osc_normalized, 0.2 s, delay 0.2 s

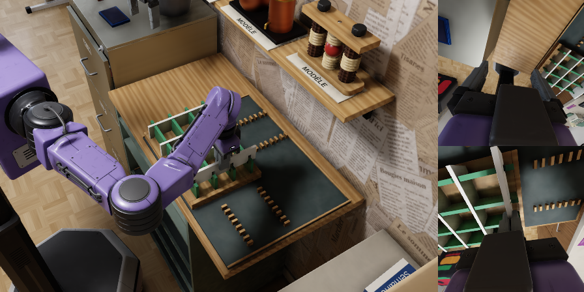R 407 -437 107, 0 0 -100, -23 -97 0, 7. L 537 40 284, 0 0 -100, 0 -100 0, 94. Base. Camera -134 -987 1019, 47 49 -74, 72 -69 0

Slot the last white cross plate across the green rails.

[0.005, -0.004, -0.054, 0.000, 0.000, 0.000, 1.00, 0.000, 0.000, 0.000, 0.000, 0.000, 0.000, -1.00, 0.000, 0.000, 0.000]
